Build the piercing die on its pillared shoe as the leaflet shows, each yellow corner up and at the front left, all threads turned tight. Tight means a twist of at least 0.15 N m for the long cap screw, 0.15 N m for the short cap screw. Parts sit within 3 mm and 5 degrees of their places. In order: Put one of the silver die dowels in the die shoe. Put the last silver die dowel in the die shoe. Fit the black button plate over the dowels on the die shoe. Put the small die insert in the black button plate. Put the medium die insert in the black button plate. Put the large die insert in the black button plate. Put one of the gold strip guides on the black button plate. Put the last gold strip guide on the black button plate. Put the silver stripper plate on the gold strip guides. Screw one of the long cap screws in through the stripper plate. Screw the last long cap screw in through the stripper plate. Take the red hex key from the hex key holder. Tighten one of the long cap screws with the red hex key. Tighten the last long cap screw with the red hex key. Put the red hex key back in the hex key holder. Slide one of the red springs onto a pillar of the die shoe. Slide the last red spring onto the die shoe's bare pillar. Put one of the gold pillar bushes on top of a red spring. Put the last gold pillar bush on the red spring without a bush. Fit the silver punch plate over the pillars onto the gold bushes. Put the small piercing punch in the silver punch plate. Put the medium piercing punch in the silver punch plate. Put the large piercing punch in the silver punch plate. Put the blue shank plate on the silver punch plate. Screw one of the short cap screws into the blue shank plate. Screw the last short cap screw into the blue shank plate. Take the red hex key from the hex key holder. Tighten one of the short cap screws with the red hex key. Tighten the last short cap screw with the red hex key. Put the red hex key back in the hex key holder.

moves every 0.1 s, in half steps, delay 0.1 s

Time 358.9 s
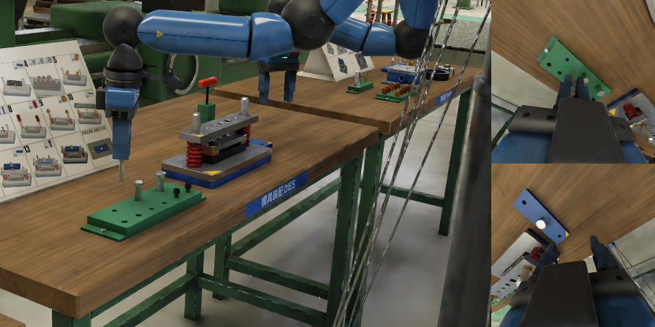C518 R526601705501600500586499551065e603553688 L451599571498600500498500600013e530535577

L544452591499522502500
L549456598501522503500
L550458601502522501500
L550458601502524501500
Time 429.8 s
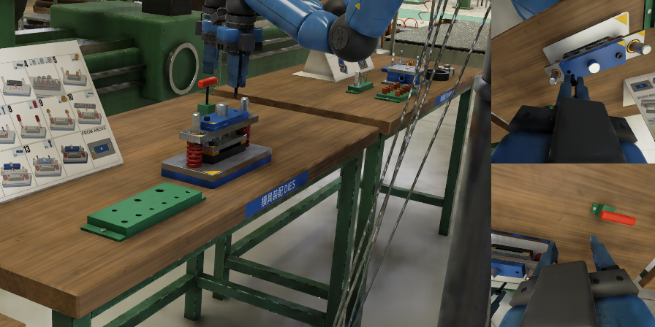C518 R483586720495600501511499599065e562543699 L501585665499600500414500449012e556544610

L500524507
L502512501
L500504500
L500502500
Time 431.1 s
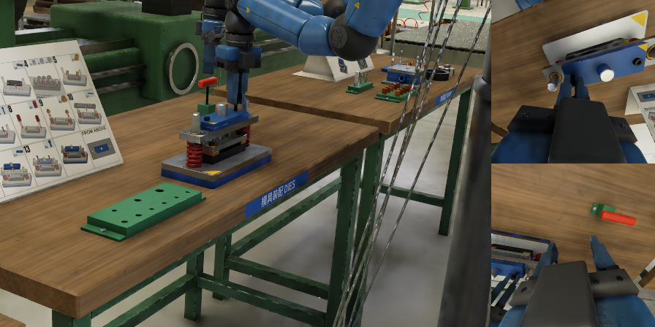C518 R483586720495600502511499599065e562543699 L501595667500600500416500446012e557544610

L500512500
L500504500
hold
hold
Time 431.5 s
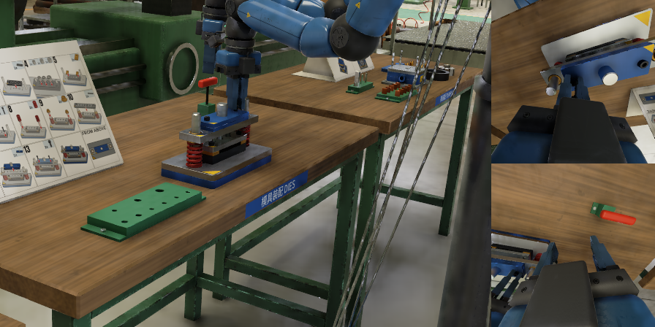C518 R483586720495600502511499599065e562543699 L501597667500600500416500446012e557544610

L500504500500550500500
L500504500500600500500
L500504500500616500500
L500504500500618500500
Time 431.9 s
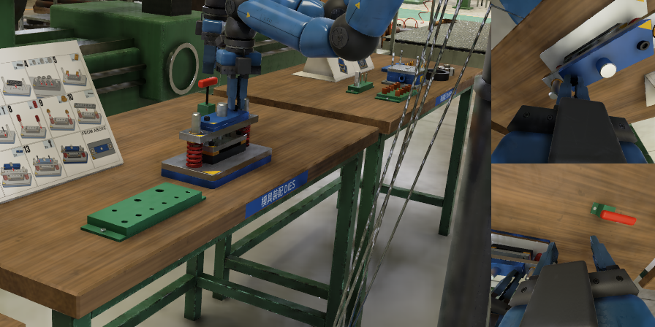C518 R483586720495600502511499599065e562543699 L501597667500600500402500480012e557544610

L500504500500618500500
L500504500500618500500
L500504500500618500500
L500502500500620500500
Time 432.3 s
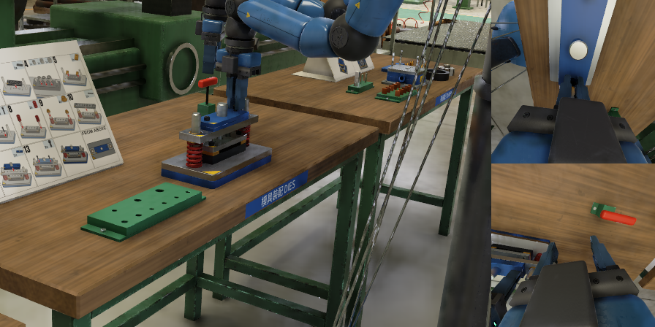C518 R483586720495600502511499599065e562543699 L501597667500600500422500563012e557544610

L500502500500620500500
L500502500500618500500
L500502500500618500500
L500502500500620500500
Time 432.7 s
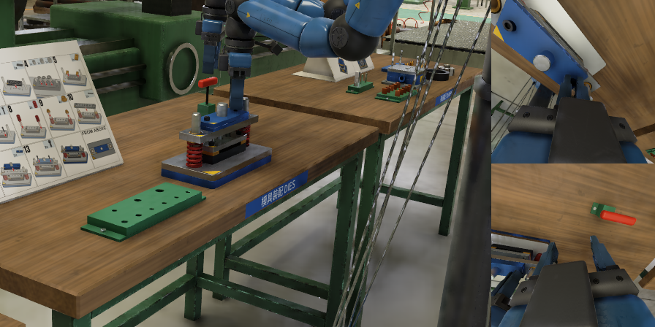C518 R483586720495600502511499599065e562543699 L501598667500600500501500600012e557544610

L501502498500620500500
L501502498500618500500
L501502498500618500500
L501502498500618500500
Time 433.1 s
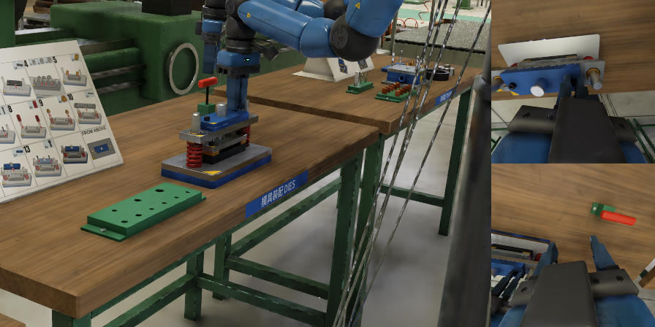C518 R483586720495600501511499599065e562543699 L501598667500600500579500561012e557544610

L501502498500618500500
L501502498500618500500
L501502498500618500500
L501502498500616500500
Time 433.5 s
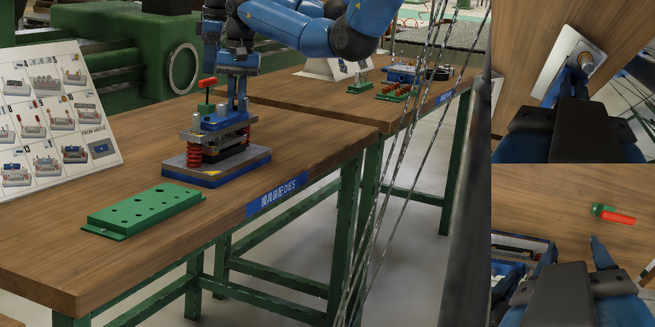C518 R483586720495600501511499599065e562543699 L501598667500600501597500476012e557544610

L501502498500616500500
L500502500500618500500
L498502499500618500500
L498500499500618500500
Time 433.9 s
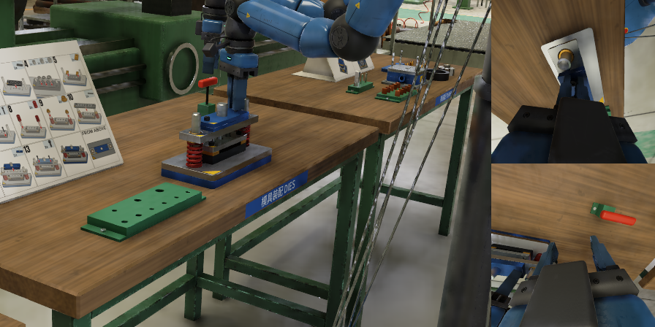C518 R483586720495600501511499599065e562543699 L501598667500600500542500409012e557544610

L498500499499618502500
L500500500500608500510
L500500500500568500508
hold
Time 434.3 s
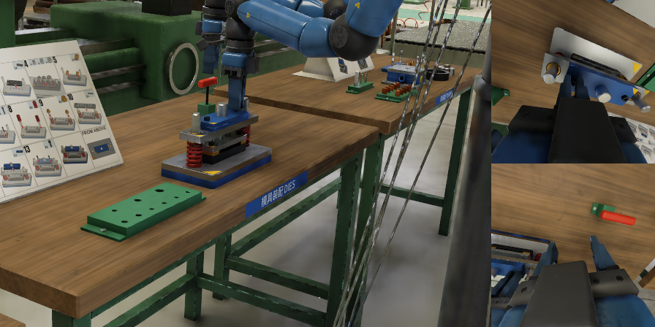C518 R483586720495600501511499599065e562543699 L501598667500600500466500406012e557544610

hold
hold
L500500500
L500500500500492500500
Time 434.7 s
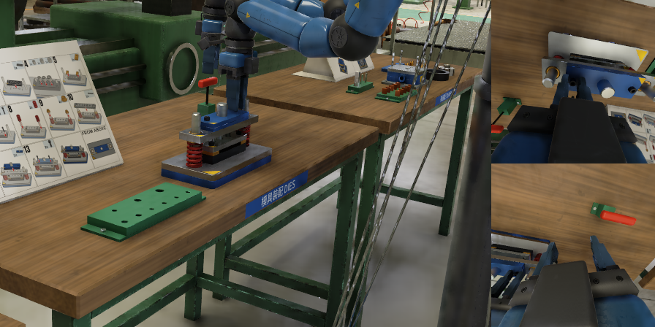C518 R483586720495600501511499599065e562543699 L501598667500600500449500414020e557544610

L500498500500450500500
L501498498500406500500
L501498498500388500500
L500500500500384500500
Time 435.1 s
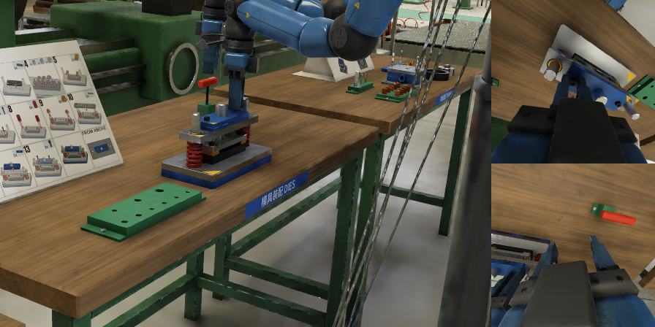C518 R483586720495600501511499599065e562543699 L501598667500600500494500400020e557544610

L500500500500382500500
L500500500500382500500
L500500500500382500500
L500500500500382500500
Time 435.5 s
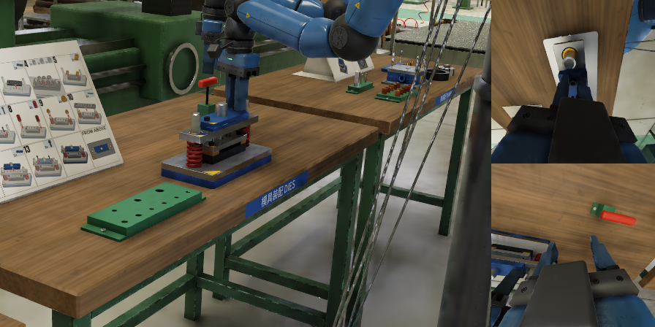C518 R483586720495600501511499599065e562543699 L501598667500600500574500433020e557544610

L501498498498384499500
L503498499498384499500
L502500501500382500500
L500500500500382500500
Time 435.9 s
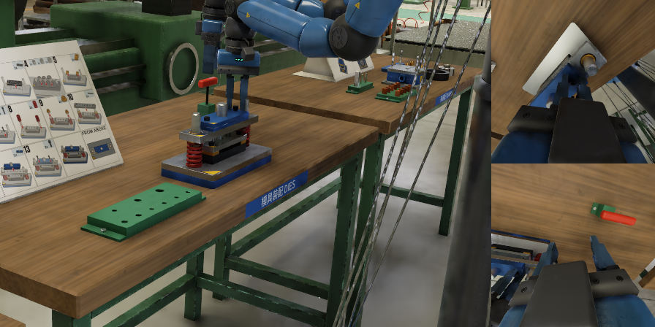C518 R483586720495600501511499599065e562543699 L501598667500600500599500516020e557544610

L500500500500382500500
L500500500500382500500
L500500500500384500500
L500500500500384500500
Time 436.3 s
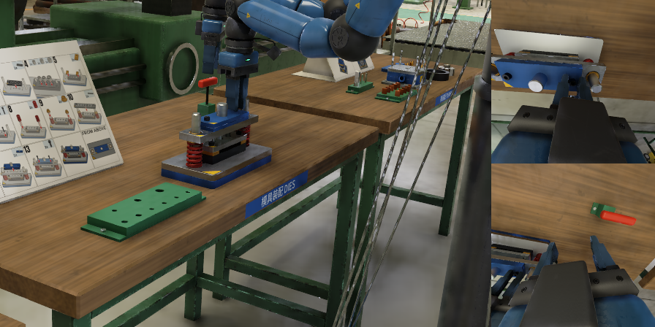C518 R483586720495600501511499599065e562543699 L501598667500600500558500581020e557544610

L500498500500382500500
L501498498500382500500
L500500500500382500500
L500500500500382500500
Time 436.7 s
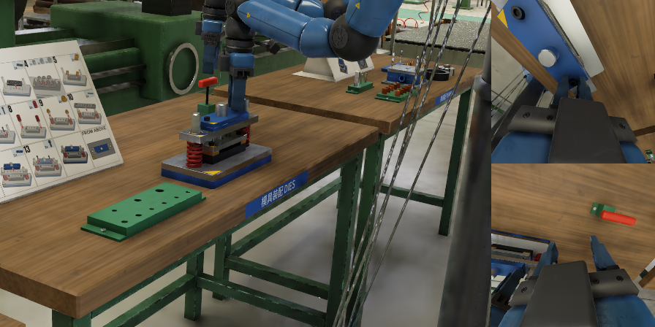C518 R483586720495600501511499599065e562543699 L501598667500600500462500593020e557544610

L500498500500384500500
L500500500500384500500
L500500500500382500500
L503498499500382500500
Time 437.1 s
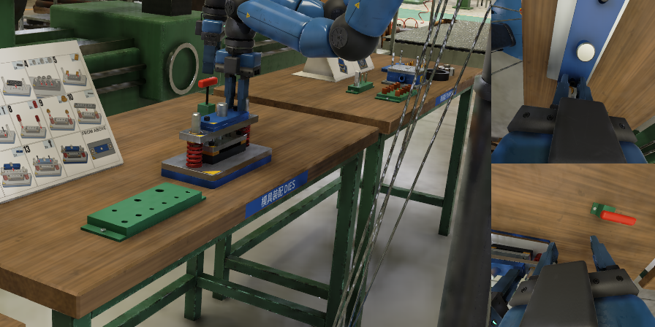C518 R483586720495600501511499599065e562543699 L501598667500600500408500539020e557544610

L503498499500384500500
L500500500500392500500
L500500500500432500500
L500500500500476500500
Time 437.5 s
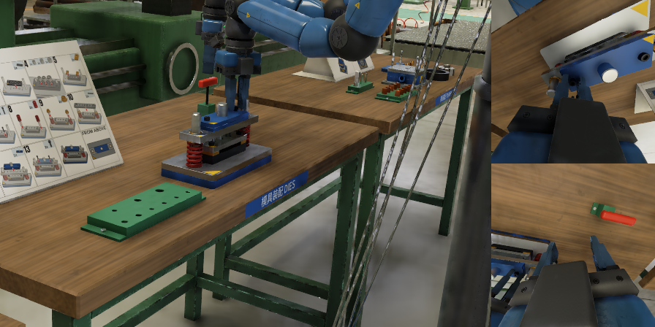C518 R483586720495600501511499599065e562543699 L501598667500600500414500449020e557544610

hold
hold
L500498500500500500480
hold
hold
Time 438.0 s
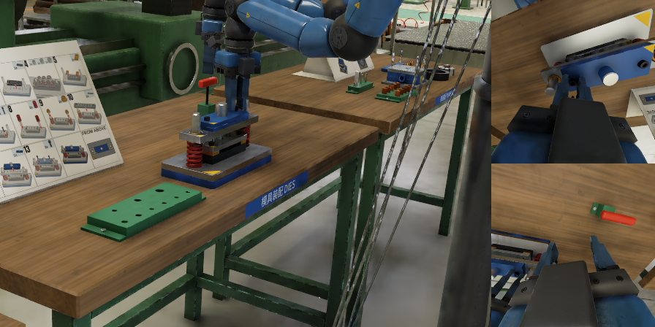C518 R483586720495600501511499599065e562543699 L501598667500600500416500445020e557544610

hold
L500500500500508500500
L500500500500550500500
L500500500500594500500
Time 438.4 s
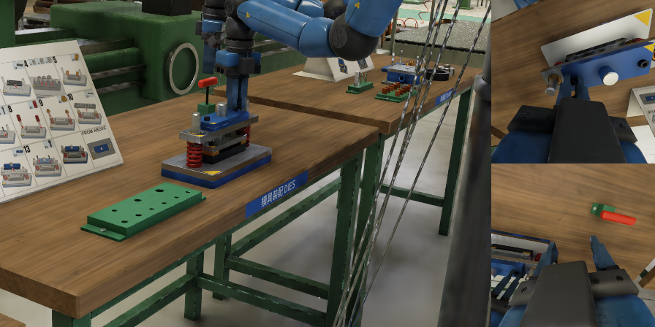C518 R483586720495600501511499599065e562543699 L501598667500600500415500447012e557544610

L500500500500614500500
L500500500502618501500
L500500500502618501500
L500500500500616500500
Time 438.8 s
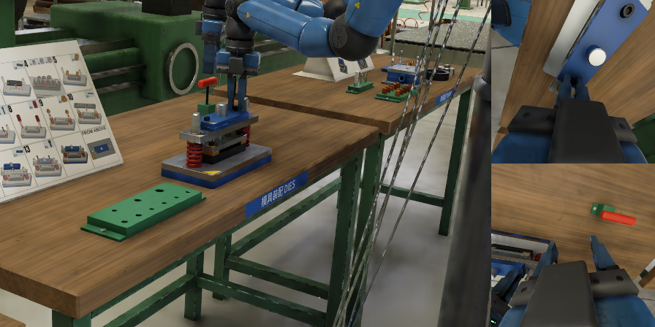C518 R483586720495600501511499599065e562543699 L501598667500600500403500524012e557544610

L500500500500616500500
L500500500500618500500
L500500500500618500500
L500500500500618500500
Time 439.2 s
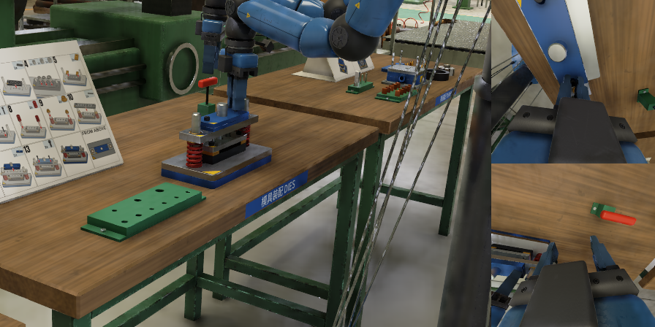C518 R483586720495600502511499599065e562543699 L501598667500600500458500591012e557544610

L500500500500616500500
L500500500500616500500
L500500500500618500500
L500500500500618500500
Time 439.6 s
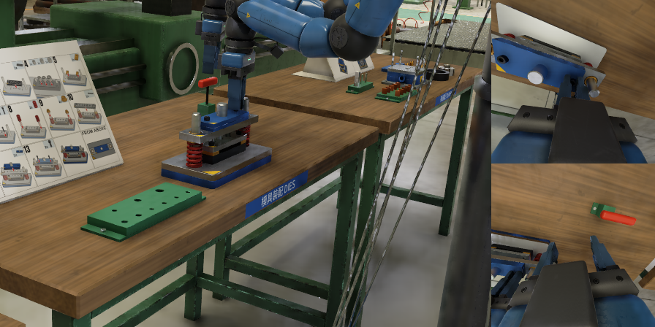C518 R483586720495600501511499599065e562543699 L501598667500600500545500589012e557544610

L500500500500618500500
L500500500500618500500
L500500500500616500500
L500500500500616500500
